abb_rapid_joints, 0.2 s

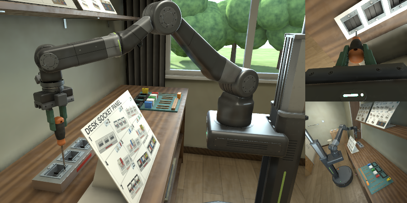R joints -36 62 38 0 80 -121, 668 366 226, 0 0 -100, -39 -92 0, 31. Torso joints 520. Base. Camera 216 979 541, 20 -93 -32, -98 -21 0
MoveAbsJ [-36.3,62.4,37.6,0.2,79.8,-121.1], vmax, fine, tool0;
g_MoveTo 30.8;
Set_torso [519.7];
Set_base [0.0,0.0,0.0];

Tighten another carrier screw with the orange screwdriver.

MoveAbsJ [-36.2,62.8,37.6,0.2,79.4,-109.6], vmax, fine, tool0;
g_MoveTo 21.4;
Set_base [0.0,-0.2,0.0];
